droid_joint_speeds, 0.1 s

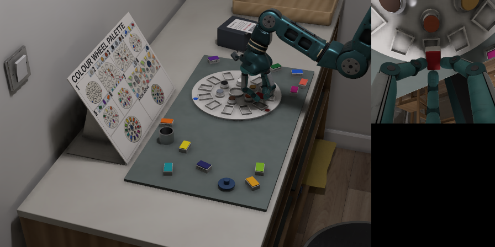R joints 6 11 103 21 -94 151, 431 -4 65, -25 0 -97, -84 -51 21, 18, tips 0 -19 152, 18 11 152, -9 5 148. Torso joints 776. Base. Camera 104 1583 1121, 28 -76 -58, -94 -33 -3

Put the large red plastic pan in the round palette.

[-0.01, -0.04, -0.01, -0.04, 0.08, 0.07, 0.98, 0.000, 0.000, 0.000, 0.000, 0.000, 0.000, 0.000, 0.000, 0.000, 0.000, 0.000, 0.000, 0.00]
